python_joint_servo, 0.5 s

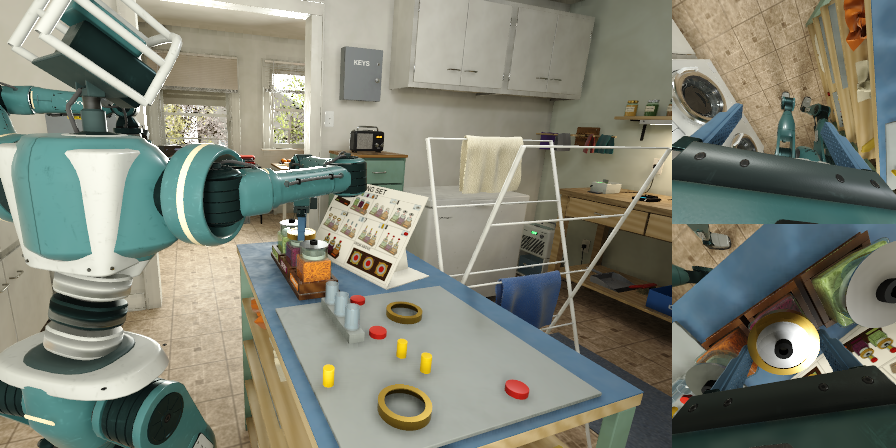R joints 94 38 -94 81 -87 88 117, 539 -217 139, 0 0 -100, 96 27 0, 88. L joints 143 53 -121 120 -57 89 -122, 352 221 288, 0 0 -100, 0 -100 0, 110. Torso joints 423. Base. Camera -549 -591 469, 94 23 -25, 25 -97 3
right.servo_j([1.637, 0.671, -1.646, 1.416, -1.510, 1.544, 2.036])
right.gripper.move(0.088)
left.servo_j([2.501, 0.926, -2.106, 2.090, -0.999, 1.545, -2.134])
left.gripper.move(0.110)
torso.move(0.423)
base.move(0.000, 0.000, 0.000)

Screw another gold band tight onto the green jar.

right.servo_j([1.639, 0.669, -1.645, 1.416, -1.509, 1.546, 2.031])
right.gripper.move(0.110)
